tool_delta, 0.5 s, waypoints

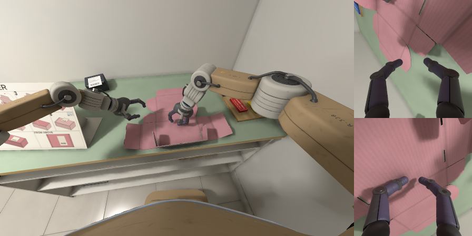R -6 506 383, -32 94 10, -90 -34 27, 22, tips 0 -18 145, 0 20 147. L -195 467 429, 49 74 46, -54 67 -51, 46, tips 0 32 146, 0 -31 147. Base. Head -2 51. Camera 529, 0 78 63, 100 0 0

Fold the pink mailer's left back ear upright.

R501495513499501500522t500477506i500500500 L502509516500499499499t500500500i500500500 B500500500
